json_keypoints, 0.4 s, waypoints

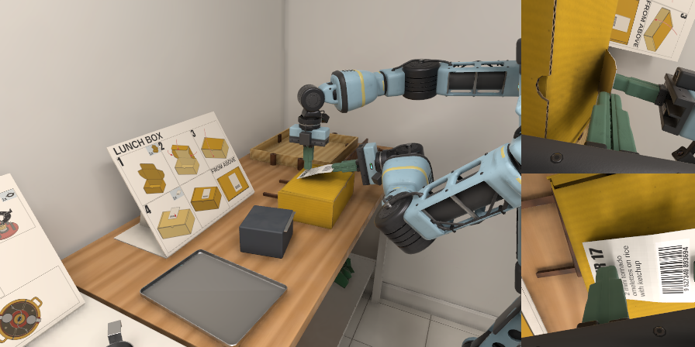R 605 -58 970, 0 0 -100, -99 -16 0, 0. L 515 -68 978, 95 16 -26, 26 3 97, 0. Base. Camera 114 882 1381, 54 -75 -38, -82 -58 -2
{"right": {"points": [605.0, -58.6, 1090.1, 615.2, -56.5, 970.1, 595.4, -59.6, 970.0]}, "left": {"points": [401.2, -87.2, 1009.2, 518.1, -67.8, 987.5, 512.9, -68.4, 968.2]}, "base": [0.0, 0.0, 0.000]}

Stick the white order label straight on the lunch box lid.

{"right": {"points": [604.6, -58.5, 1076.1, 615.2, -56.5, 956.1, 595.4, -59.6, 956.0]}, "left": {"points": [397.1, -89.3, 997.3, 513.6, -68.4, 975.5, 508.4, -69.1, 956.2]}, "base": [-0.3, 0.2, 0.000]}
